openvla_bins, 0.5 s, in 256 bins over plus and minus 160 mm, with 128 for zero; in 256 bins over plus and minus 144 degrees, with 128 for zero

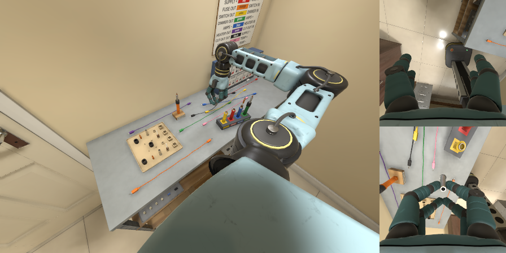R 127 -130 640, -6 70 71, 76 50 -42, 6, tips 18 -10 130, 19 12 130, -19 6 129, -19 -6 129. L -433 249 171, 0 65 76, 62 -60 51, 112, tips 19 66 131, 19 -66 131, -19 -66 131, -19 66 131. Base. Head -52 50. Camera 619, 0 -65 -76

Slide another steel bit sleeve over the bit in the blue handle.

213 97 134 128 128 128 0 128 128 128 128 128 128 128 128 128 128 128 128 128 128 128 128 128 128 255 128 128 128 128 128 128 128 128 128 128 128 128 128 128 128 128 128
